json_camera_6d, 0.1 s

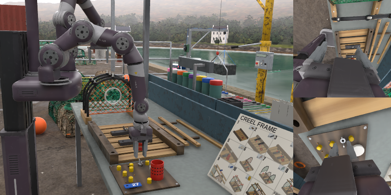R -29 252 1322, -3 98 21, 95 -4 32, 29. L -295 -226 1830, -2 98 21, 99 0 10, 94. Base. Camera 591, 2 -98 -21
{"right": {"position": [-0.029, 0.252, 1.322], "rotation": [-0.325, -0.212, 0.922, 0.945, -0.043, 0.323], "gripper": 0.029}, "left": {"position": [-0.295, -0.226, 1.830], "rotation": [-0.101, -0.214, 0.972, 0.995, -0.001, 0.103], "gripper": 0.094}, "base": [0.000, 0.000, 0.000]}

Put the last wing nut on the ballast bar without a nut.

{"right": {"position": [-0.028, 0.277, 1.327], "rotation": [-0.325, -0.211, 0.922, 0.945, -0.045, 0.323], "gripper": 0.029}, "left": {"position": [-0.295, -0.226, 1.830], "rotation": [-0.101, -0.214, 0.972, 0.995, -0.001, 0.103], "gripper": 0.094}, "base": [0.000, 0.000, 0.000]}
